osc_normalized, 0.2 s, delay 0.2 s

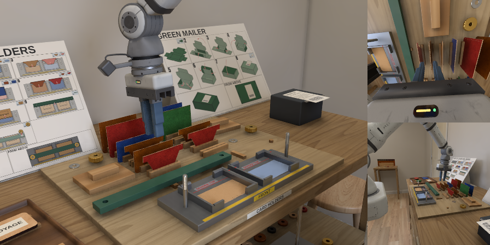R 607 108 920, -11 2 -99, 97 -21 -12, 22. Base. Camera 101 644 1191, 59 -74 -33, -79 -62 -2

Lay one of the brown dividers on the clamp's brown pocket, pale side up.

[0.036, -0.009, -0.001, -0.006, -0.017, -0.001, 0.61, 0.000, 0.000, 0.000]
